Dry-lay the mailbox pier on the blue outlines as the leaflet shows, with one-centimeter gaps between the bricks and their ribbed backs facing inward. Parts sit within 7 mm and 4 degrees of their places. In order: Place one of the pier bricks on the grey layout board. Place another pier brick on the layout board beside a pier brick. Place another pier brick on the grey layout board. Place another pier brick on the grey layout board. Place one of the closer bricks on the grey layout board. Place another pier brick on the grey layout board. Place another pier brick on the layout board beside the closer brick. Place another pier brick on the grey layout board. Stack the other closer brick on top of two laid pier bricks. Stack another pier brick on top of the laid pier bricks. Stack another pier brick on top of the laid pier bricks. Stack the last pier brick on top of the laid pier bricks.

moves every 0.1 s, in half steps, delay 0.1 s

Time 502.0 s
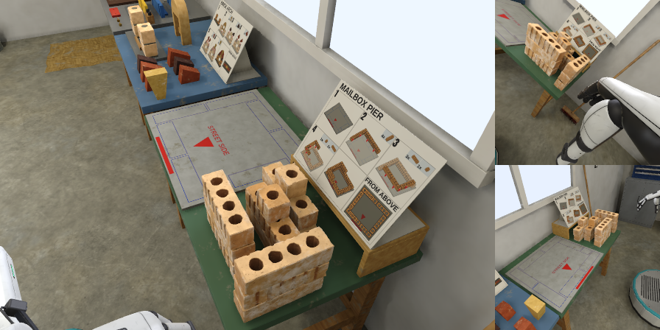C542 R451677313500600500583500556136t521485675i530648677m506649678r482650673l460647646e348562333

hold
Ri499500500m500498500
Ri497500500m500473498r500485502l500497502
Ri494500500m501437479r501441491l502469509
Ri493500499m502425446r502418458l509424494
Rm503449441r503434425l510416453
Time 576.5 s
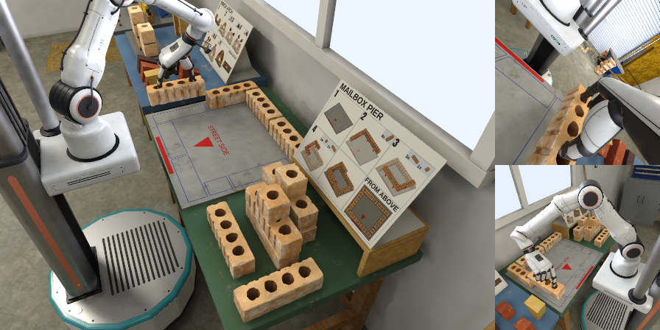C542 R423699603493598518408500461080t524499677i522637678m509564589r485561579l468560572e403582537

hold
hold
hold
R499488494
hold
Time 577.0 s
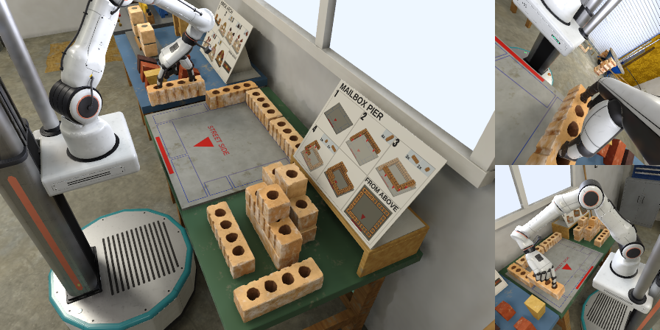C542 R423699603493598518408501461080t524499677i522637678m509564589r485561579l468560572e403582537

R499488494
hold
hold
R500500500
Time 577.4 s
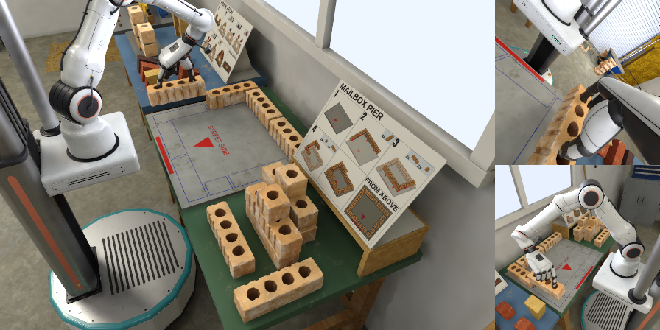C542 R423699602493598518408501461080t524499677i522637678m509564589r485561579l468560572e403582537

R500516503499498502500
R500532500
R500540497
R499544494
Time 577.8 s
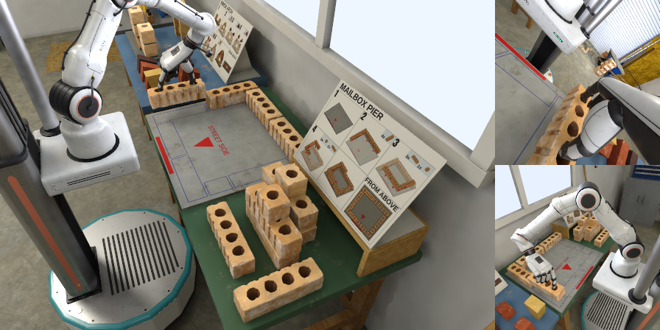C542 R423706603492598517408499460080t524499677i522637678m509564589r485561579l468560572e406586541

R498544496
R498540496
R498532496
R501518496
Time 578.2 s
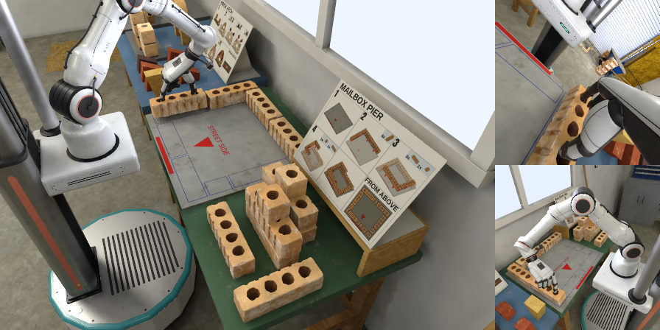C542 R423718603492598517408499460080t524499677i522637678m509564589r485561579l468560572e408591545

R501508496
R500500497
R498498496
hold
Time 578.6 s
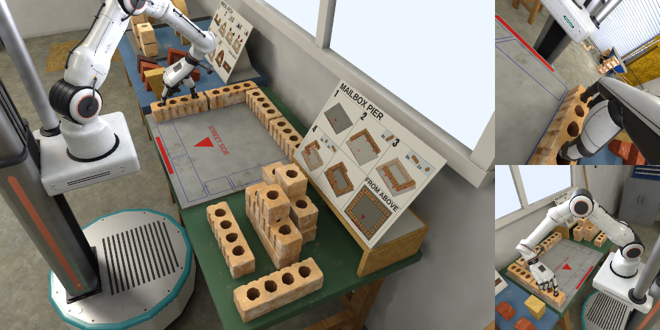C542 R423721603493598518408501460080t523499676i522637678m509564589r485561579l468560572e409591545

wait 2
R498504499t500515501i500485502
Rt501500500i501500500
R498500499t500499500i500501500
R498498499t500499500i500501500
R498492499t500499500i500501500
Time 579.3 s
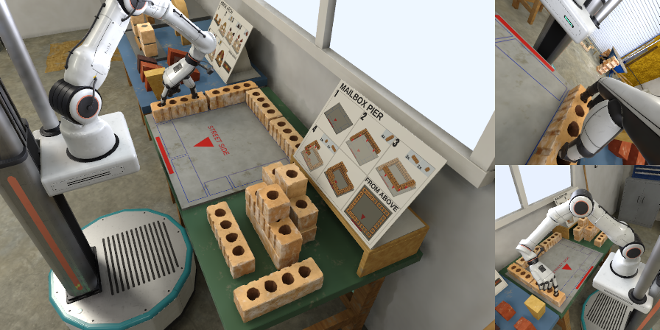C542 R423721603492598518408500460084t524496676i522639678m509564589r485561579l468560572e409592545

R498486496t500498500i500502500
R498478496t499495500i500503500m500498506r500498505l501498504
R500474497t498497500i499501500m500497510
R501474498i499499501m500498511r500498509l501497508
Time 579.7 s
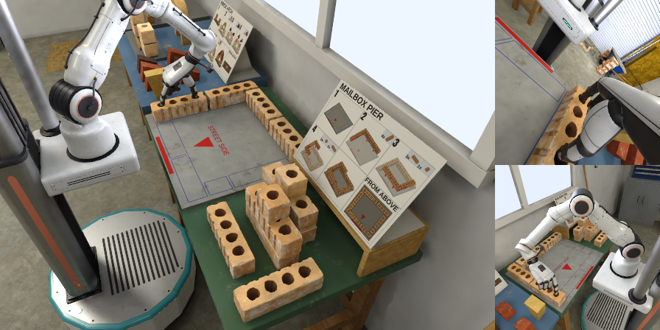C542 R423718603492598518408500460089t523492676i522642678m509562593r486560582l469558574e408590544

R500478497t499501501m500500509r500498507l501499505
Ri500498500m500501506r500500505l501500504
R498496499r500500503l501500502
Rm500500502r500500503l500500502
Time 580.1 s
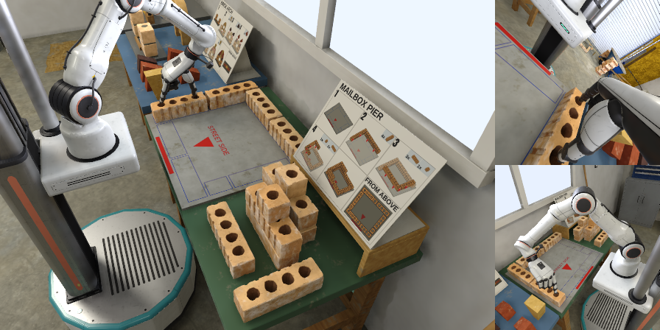C542 R423714603492598518408500460087t522492677i521639679m509562604r486558590l469556581e407589543

Rl500500502
R501496496t500502500i500497500r500499502l501499503
R509486484500496500500t500507500i500495500l501499502
R519476471498492499500t500509500i500495500
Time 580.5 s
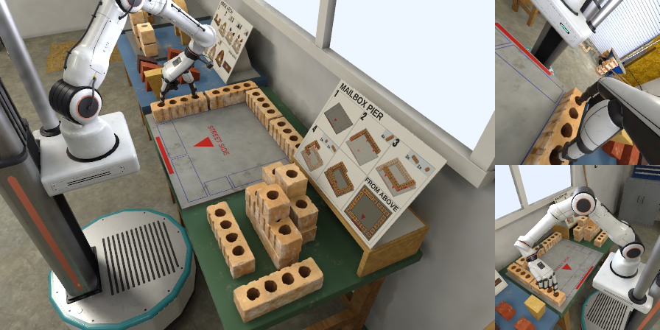C542 R424713602492598518409500459082t522496677i521636678m509562605r486557594l470555585e407588542

R533470452498486499500t500503500i500495500
R546470434497480498500t500503500i500496500
R555470422497476498500t500503500i500495501m500500499r500500499l500500499
R563470415494474498500t499500500i500499500m500501500r500501500l501500500
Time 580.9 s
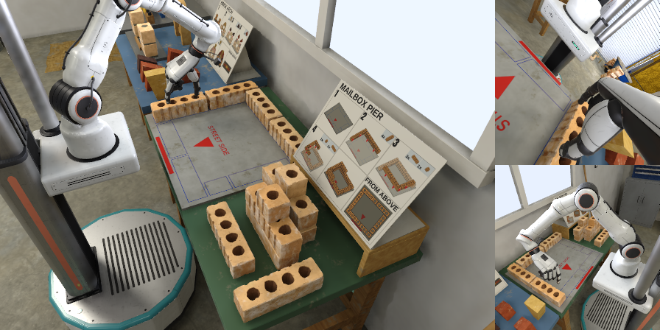C542 R433707589491598516416501446072t522502677i521630678m509562605r486557594l470555584e408584536

R562472412492474497500t499500500i500498500m500501500r500501500
R564474410494472495500t500506500i500493500m500500497r500500497l501501498
R564476410494472495500t500499500i499500500m500499500r500499500l500501500
R564476410492474494500t500499500i500504500r500500501l500500501
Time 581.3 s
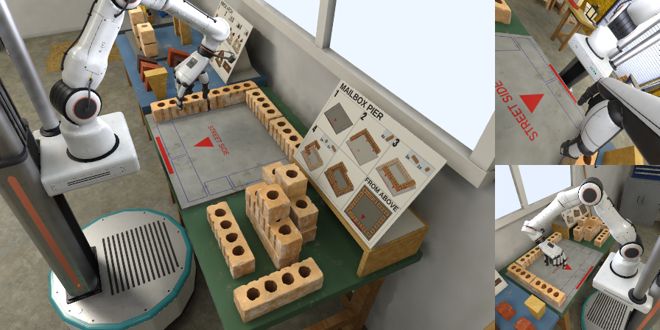C542 R447701569490599512428501430068t521505677i521626679m509562603r486557592l470556583e410581529

R564476410492474494500m500500502
R561476413494474495500
R562476412494474495500
R564474410492472494500
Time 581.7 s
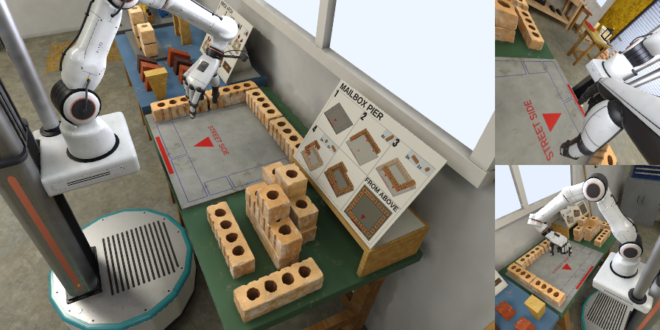C542 R461696550491599507443501418072t521503677i521631678m509562605r486557594l470556585e411578523

R562474409493472492500
R561476411495474494500
R562476409495474494500
R562476412495474494500
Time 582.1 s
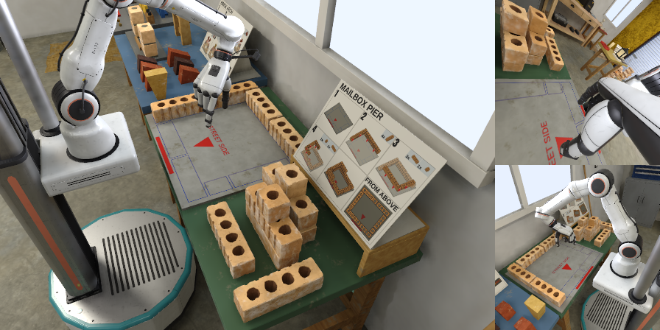C542 R475691530494600503461501408072t521503677i521631678m509562605r486557594l470556585e410575515

R561476411495472494500
R562474409496472492500
R562474409498472493500
R561476411498474493500
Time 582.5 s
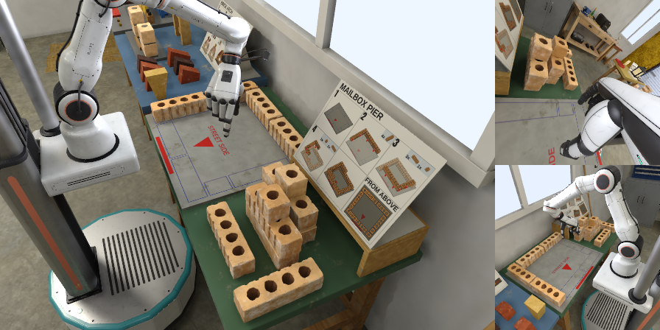C542 R489686511497600502481501402072t521503677i521631678m509562605r486557594l470556585e408572508

R564476410496474492500
R562474412496474492500
R561474413499474492500
R561474411499474492500
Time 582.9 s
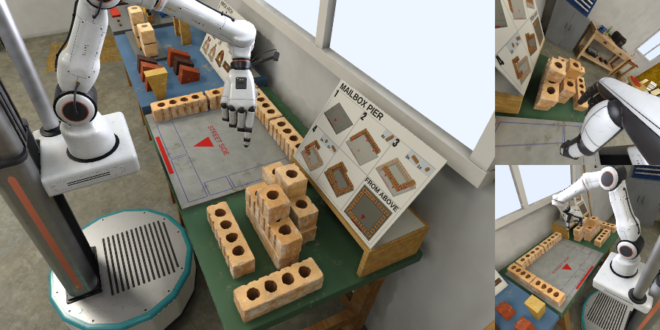C542 R503681491501600501501501400072t521503677i521631678m509562605r486557594l470556585e407570501

R561476411499474492500
R561476411499474492500
R561478411499472492500
R562482409499472492500
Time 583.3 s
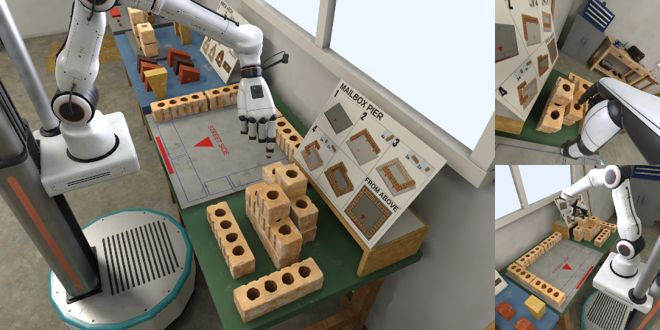C542 R517676472504600502522501402072t521503677i521631678m509562605r486557594l470556585e408570494

R558488418502476491500
R553494425502478491500
R542504436499482492500
R532514449499486494500
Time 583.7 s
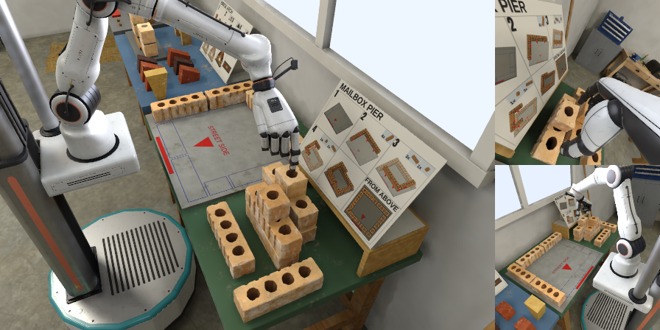C542 R528676456507600504538501407072t521503677i521631678m509562605r486557594l470556585e411572488

R521518468499492494500
R509518484499496494500
R504512495
R500506497
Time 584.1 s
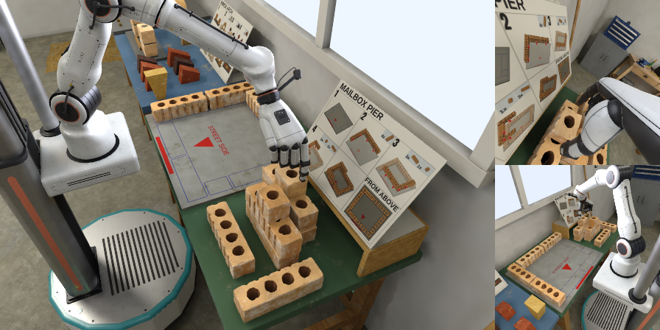C542 R531680451508600504542500409072t521503677i521631678m509562605r486557594l470556585e414573486

R498502499
hold
hold
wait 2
R499498502
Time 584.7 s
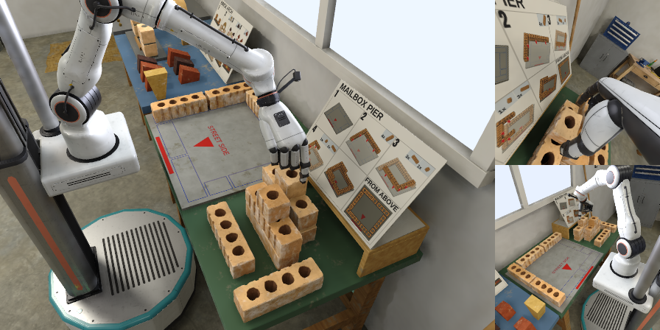C542 R532680451509600504542500409072t521503677i521631678m509562605r486557594l470556585e414574486

R498498503
hold
hold
hold
R501512498500508500500t500502500i500497500
